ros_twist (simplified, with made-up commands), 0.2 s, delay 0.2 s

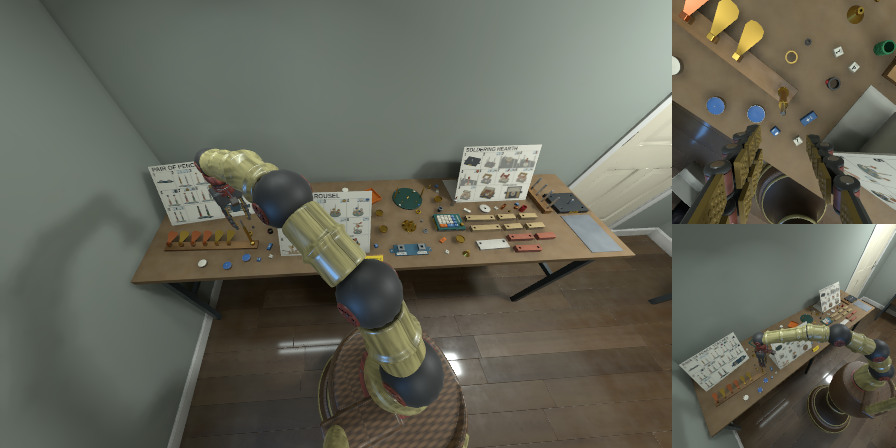R 716 316 232, -1 -1 -100, 36 -93 0, 46. Base. Camera 53 169 937, 57 -23 -79, -36 -93 1

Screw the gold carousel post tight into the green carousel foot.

twist: {linear: {x: 0.002, y: 0.000, z: -0.027}, angular: {x: 0.00, y: -0.02, z: 0.02}}
gripper: {position: 0.046}
cmd_vel: {linear: {x: 0.000, y: 0.000}, angular: {z: 0.00}}
